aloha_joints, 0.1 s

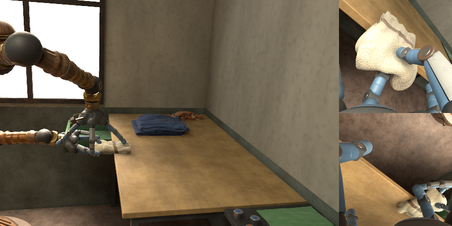R joints 107 103 -110 136 85 -67 -27, 347 -536 937, 0 0 -100, 58 82 0, 112, tips 0 -66 179, 144 0 159, 0 66 179, -146 0 158. L joints 63 0 -122 99 -49 -29 -131, 541 -316 827, 79 -59 -18, 14 -11 98, 12, tips 0 15 179, 121 0 175, -2 -16 179, -116 0 177. Torso joints 324. Base. Camera -463 -1674 1484, 73 63 -26, 66 -75 7
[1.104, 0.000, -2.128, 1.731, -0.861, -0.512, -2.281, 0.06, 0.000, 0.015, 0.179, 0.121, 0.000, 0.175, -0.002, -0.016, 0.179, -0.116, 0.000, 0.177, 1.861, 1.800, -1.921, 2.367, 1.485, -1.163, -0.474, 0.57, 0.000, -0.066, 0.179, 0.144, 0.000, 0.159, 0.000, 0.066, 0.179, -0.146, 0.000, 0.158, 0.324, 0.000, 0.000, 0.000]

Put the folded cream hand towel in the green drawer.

[1.065, 0.076, -2.162, 1.787, -0.880, -0.585, -2.201, 0.00, 0.000, 0.003, 0.172, 0.118, 0.000, 0.176, 0.000, 0.003, 0.168, -0.116, 0.000, 0.177, 1.861, 1.800, -1.921, 2.367, 1.485, -1.163, -0.474, 0.57, 0.000, -0.066, 0.179, 0.147, 0.000, 0.157, 0.000, 0.066, 0.179, -0.146, 0.000, 0.157, 0.324, 0.000, 0.000, 0.000]
